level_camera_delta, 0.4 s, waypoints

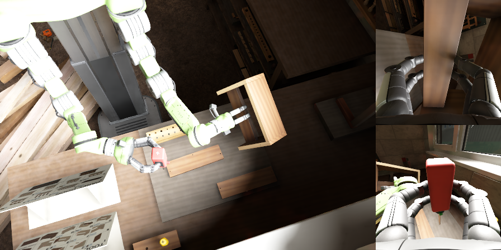R -123 980 284, 97 16 -18, -18 -1 -98, 35, tips 18 -23 145, 18 28 147, -18 28 146, -18 -23 144. L 204 1155 528, 73 41 55, 53 -84 -8, 53, tips 19 35 147, 18 -33 145, -18 -36 146, -18 33 145. Base. Camera 2208, -2 92 38, 100 2 0

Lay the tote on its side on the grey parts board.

R475506488500503500485t500537480i500445465m500446466r500548469 L506490505453461483485t500458484i500553471m501558469r500448471 B500500500
